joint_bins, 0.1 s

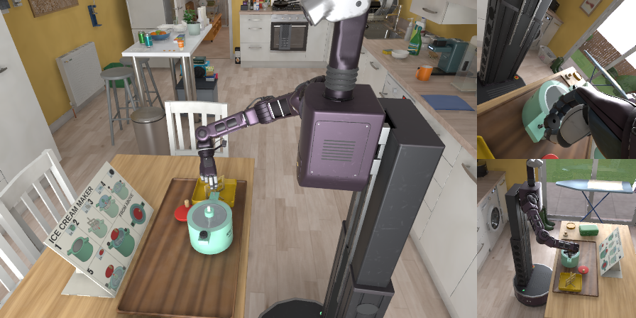R joints 43 49 -62 68 105 -77 -104, 429 -254 187, 0 0 -100, -32 95 0, 20, tips 12 21 104, 20 54 105, 5 53 105, -9 36 47, -18 35 43. Torso joints 852. Base. Camera 164 676 956, 14 -82 -56, -99 -16 -2

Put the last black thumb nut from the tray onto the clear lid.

126 126 128 126 127 130 126 17 128 128 128 128 128 128 128 128 128 128 128 128 128 128 128 128 128 128 128
